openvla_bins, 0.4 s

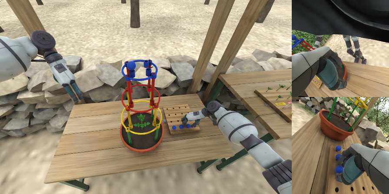R 347 225 950, -1 70 71, -97 -18 17, 33, tips 21 31 153, 34 84 155, 9 85 154. L -368 -11 604, 1 71 70, -77 -44 46, 56, tips 22 -19 153, 33 -96 154, 9 -96 154. Head 3 46. Camera 908, 0 -70 -72

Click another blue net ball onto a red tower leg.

128 128 128 128 128 128 44 128 133 128 127 121 128 128 122 128 128 128 128 128 128 128 120 128 128 128 128 128 128 128 128 128 128 128
